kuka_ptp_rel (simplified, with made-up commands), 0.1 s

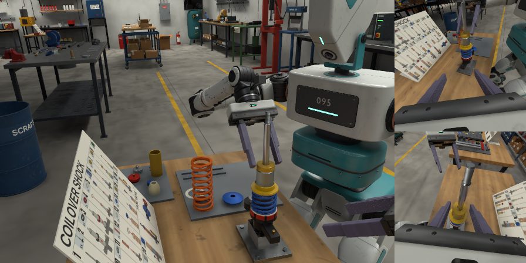R joints 77 34 -54 121 -99 77 17, 427 25 980, 29 65 -71, 91 -41 0, 59. L joints 56 72 -42 95 -49 81 -64, 450 256 947, 8 -82 -57, -99 -10 0, 88. Torso joints 238. Base. Camera 984 513 1357, -54 -76 -37, -81 59 -4

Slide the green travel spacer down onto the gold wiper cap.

R: PTP_REL {A1 -0.03, A2 0.91, A3 0.56, A4 0.66, A5 0.74, A6 0.17, A7 -0.13}
